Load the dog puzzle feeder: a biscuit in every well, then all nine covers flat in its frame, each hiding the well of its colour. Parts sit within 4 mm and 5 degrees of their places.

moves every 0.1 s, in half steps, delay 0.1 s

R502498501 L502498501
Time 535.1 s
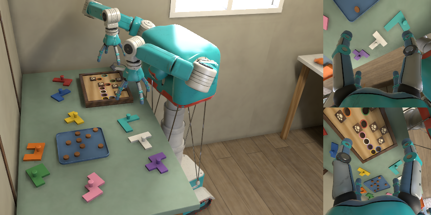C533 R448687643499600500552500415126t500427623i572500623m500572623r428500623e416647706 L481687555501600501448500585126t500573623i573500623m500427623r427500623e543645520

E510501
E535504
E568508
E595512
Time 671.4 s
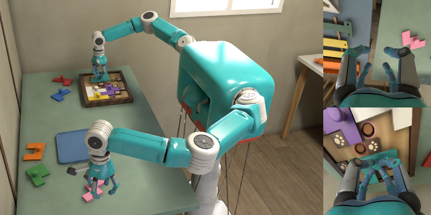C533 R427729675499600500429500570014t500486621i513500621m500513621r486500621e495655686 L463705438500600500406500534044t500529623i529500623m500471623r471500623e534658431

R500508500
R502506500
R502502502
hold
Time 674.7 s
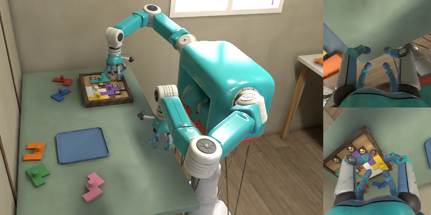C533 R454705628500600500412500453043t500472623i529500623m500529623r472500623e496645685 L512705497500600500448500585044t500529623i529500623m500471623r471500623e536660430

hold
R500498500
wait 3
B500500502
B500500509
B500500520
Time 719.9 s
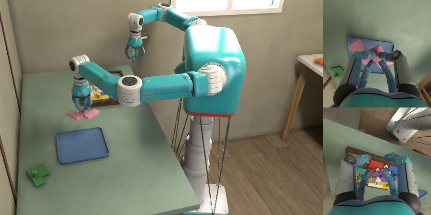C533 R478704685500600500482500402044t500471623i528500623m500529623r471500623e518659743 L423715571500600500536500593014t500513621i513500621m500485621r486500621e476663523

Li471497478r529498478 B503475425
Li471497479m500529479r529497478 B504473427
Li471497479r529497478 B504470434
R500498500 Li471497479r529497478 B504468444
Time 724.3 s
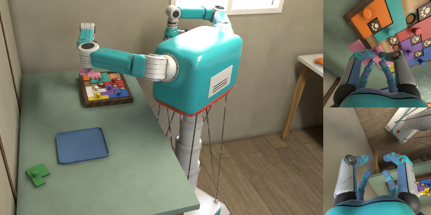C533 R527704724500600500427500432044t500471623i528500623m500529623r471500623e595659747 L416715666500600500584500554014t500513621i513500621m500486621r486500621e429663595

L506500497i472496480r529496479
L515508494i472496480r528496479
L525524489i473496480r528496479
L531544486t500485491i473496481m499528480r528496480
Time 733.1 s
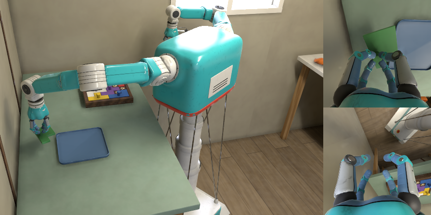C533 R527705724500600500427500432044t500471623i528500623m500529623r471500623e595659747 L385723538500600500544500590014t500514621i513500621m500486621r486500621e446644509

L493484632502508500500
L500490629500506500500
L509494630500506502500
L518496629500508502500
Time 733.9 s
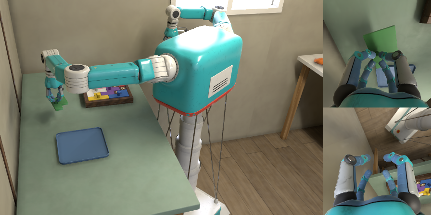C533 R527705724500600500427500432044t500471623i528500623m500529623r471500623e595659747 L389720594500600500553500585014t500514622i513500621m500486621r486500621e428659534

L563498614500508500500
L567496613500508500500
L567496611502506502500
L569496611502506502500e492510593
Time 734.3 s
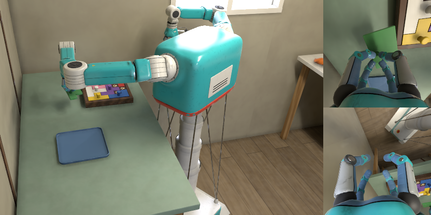C533 R527705724500600500427500432044t500471623i528500623m500529623r471500623e595659747 L402720619500600500558500582014t500514622i513500621m500486621r486500621e424664550

L569498611500508500500e499506597
L569496611500508500500
L567496609500508500500
L567496609502506500500
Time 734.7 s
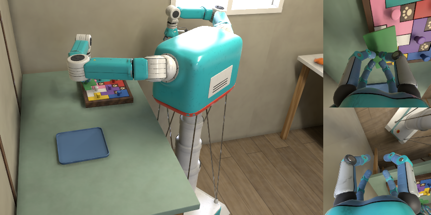C533 R527705724500600500427500432044t500471623i528500623m500529623r471500623e595659747 L416720643500600500562500578014t500514622i513500621m500486621r486500621e423666571

L569496609502506500500
L569496611500508500500
L569498609500508502500
L566500605502506502500
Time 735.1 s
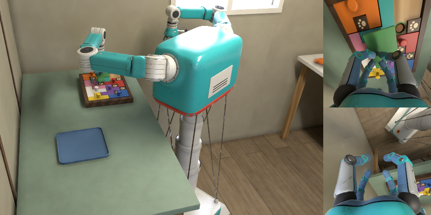C533 R527705724500600500427500432044t500471623i528500623m500529623r471500623e595659747 L431720667501600500566500575014t500514622i513500621m500486621r486500621e430667595

L554512587502504500500
L539528562502504500500
L520538532
L507538511
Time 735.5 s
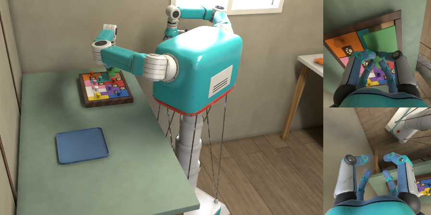C533 R527705724500600500427500432044t500471623i528500623m500529623r471500623e595659747 L442724686501600500569500573014t500514622i513500621m500486621r486500621e442668614

L502522500
L502506498
hold
hold
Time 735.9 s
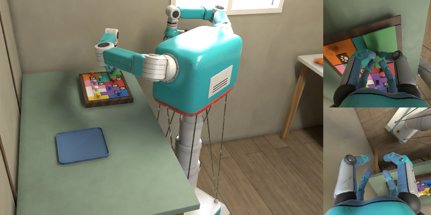C533 R527705724500600500427500432044t500471623i528500623m500529623r471500623e595659747 L443730688500600500569499572014t500514622i513500621m500486621r486500621e444671616

Lm500527481
hold
hold
L502498498498504500500
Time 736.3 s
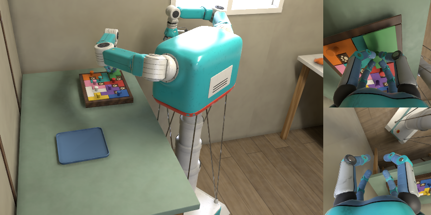C533 R527705724500600500427500432044t500471623i528500623m500529623r471500623e595659747 L443730688500600501569499572014t500514622i513500621m500486621r486500621e444671615

L502502496
L502506498
L502508498
L502510498
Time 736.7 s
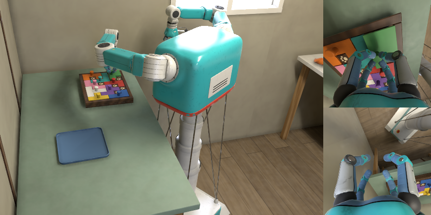C533 R527705724500600500427500432044t500471623i528500623m500529623r471500623e595659747 L443731688500600500570500571014t500514622i513500621m500486621r486500621e444671616

L502508498
L502506500
L502504500
hold
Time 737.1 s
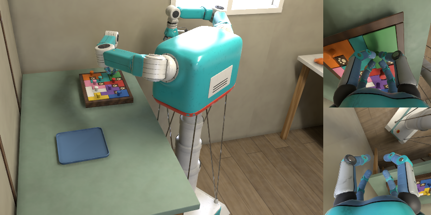C533 R527705724500600500427500432044t500471623i528500623m500529623r471500623e595659747 L443733687500600500570500571014t500514622i513500621m500486621r486500621e445673616

hold
hold
Lt500489494i484500491m500515492r515500492
Lt500501500i499500500m500501500r501500500
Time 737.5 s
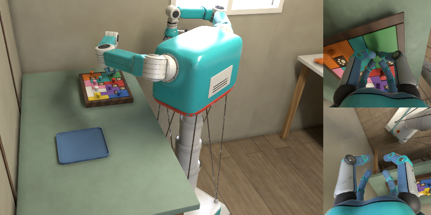C533 R527705724500600500427500432044t500471623i528500623m500529623r471500623e595659747 L443734687500600500570500571014t500514621i513500621m500486621r486500621e445673616

Lt500501500i501500500m500499500r499500500
L502496498t500502500i502500500m500498500r498500500
L502492498t500503499i503500499m500497499r497500499
L500486500t500509500i508500500m500492500r491500500
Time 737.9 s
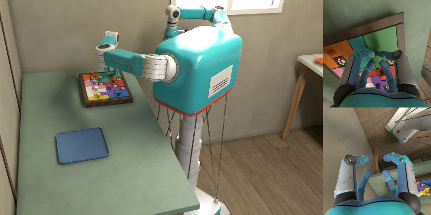C533 R527705724500600500427500432044t500471623i528500623m500529623r471500623e595659747 L443734687500600500570500571019t500516622i516500622m500484622r484500622e445673616

L500468500t500518501i518500501m500482501r482500501
L502448498t500524502i525500502m500475502r475500502
L502424498t500521501i523500501m500477501r478500501
L502408500t500513500
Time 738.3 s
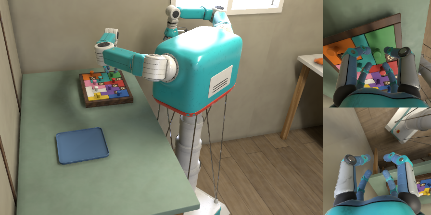C533 R527705724500600500427500432044t500471623i528500623m500529623r471500623e595659747 L443728687500600500570500571051t500533623i531500623m500468623r469500623e444669615

L502400500r492500500
L502402498m500497500
L502418498t500501500
L502438498
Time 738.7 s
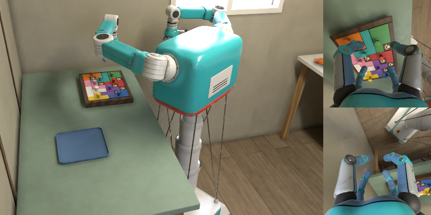C533 R527705724500600500427500432044t500471623i528500623m500529623r471500623e595659747 L443708687500600500570500571078t500546623i546500623m500454623r454500623e443659615

L502466500
hold
hold
L502498498
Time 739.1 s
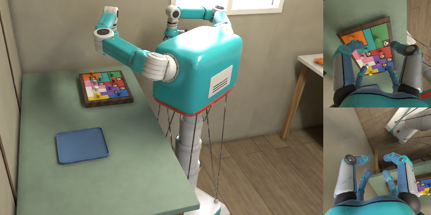C533 R527705724500600500427500432044t500471623i528500623m500529623r471500623e595659747 L443700688500600500570500571079t500546623i546500623m500454623r454500623e443654616

hold
hold
hold
hold
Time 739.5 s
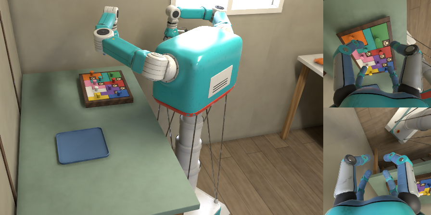C533 R527705724500600500427500432044t500471623i528500623m500529623r471500623e595659747 L443700687500600500570500571079t500546623i546500623m500454623r454500623e443654616

hold
hold
hold
hold
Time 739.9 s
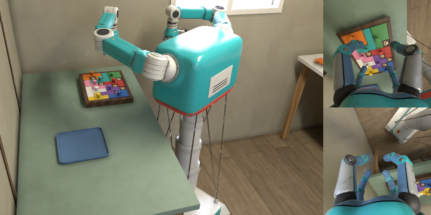C533 R527705724500600500427500432044t500471623i528500623m500529623r471500623e595659747 L443700687500600500570500571079t500546623i546500623m500454623r454500623e443654616

hold
hold
hold
hold
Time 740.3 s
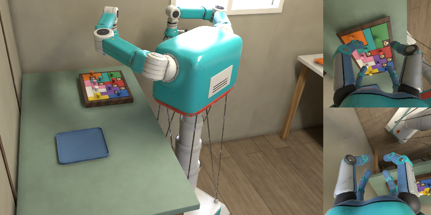C533 R527705724500600500427500432044t500471623i528500623m500529623r471500623e595659747 L443700687500600500570500571079t500546623i546500623m500454623r454500623e443654616

hold
hold
hold
hold
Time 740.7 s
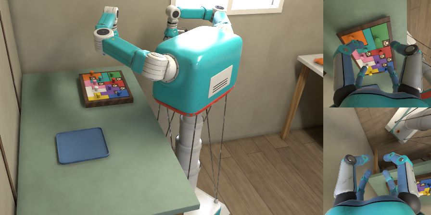C533 R527705724500600500427500432044t500471623i528500623m500529623r471500623e595659747 L443700687500600500570500571079t500546623i546500623m500454623r454500623e443654616

done
